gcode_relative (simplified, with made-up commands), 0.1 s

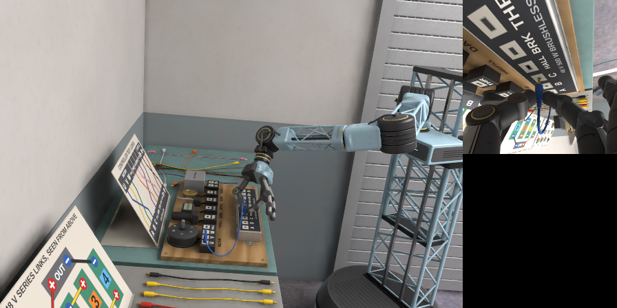R 843 82 920, 47 45 -76, -65 76 5, 6, tips 0 -17 175, 30 94 176, 0 13 177, -30 95 176. Base. Camera 1521 1371 1612, -40 -86 -32, -92 39 8

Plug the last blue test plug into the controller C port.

G91 G1 X0.6 Y0.0 Z-1.8 A0.0 B0.0 C0.0 S0.0
